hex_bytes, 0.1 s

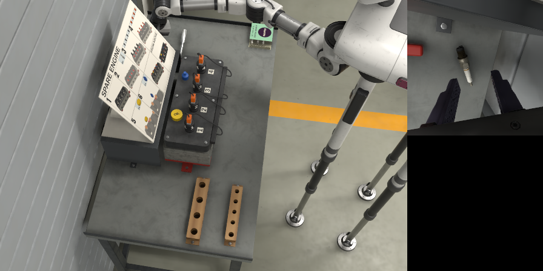R -226 1596 1333, -30 95 0, -92 -29 -26, 44. Base. Camera 1681, 0 87 48, 100 0 0

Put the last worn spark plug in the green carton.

80080080080080080098B800800800
